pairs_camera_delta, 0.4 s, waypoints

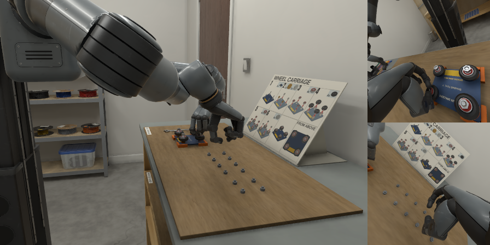R 122 60 799, 0 97 23, 93 -9 37, 8, tips 17 29 108, 25 64 109, 6 43 75, -13 40 66. L 63 49 1067, 1 97 23, 50 -21 84, 1, tips 17 -33 107, 25 -57 109, 6 -45 63, -14 -43 56. Base. Camera 1243, 0 -97 -23

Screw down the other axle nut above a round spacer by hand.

R: position x=+1 y=+1 z=+0 rotation rx=+0.1 ry=+0.0 rz=+0.1 grip=+1 thumb thumb_x=-1 thumb_y=-1 thumb_z=+0 index index_x=-1 index_y=+0 index_z=+0 middle middle_x=+0 middle_y=+0 middle_z=+0 ring ring_x=+0 ring_y=+0 ring_z=+0 | L: position x=+0 y=+1 z=-3 rotation rx=+0.4 ry=+43.0 rz=+10.6 grip=-1 thumb thumb_x=+2 thumb_y=-8 thumb_z=-3 index index_x=+0 index_y=+8 index_z=-5 middle middle_x=+0 middle_y=+0 middle_z=+1 ring ring_x=+0 ring_y=+0 ring_z=+0 | base forward=+0 left=+0 turn_left=+0.0
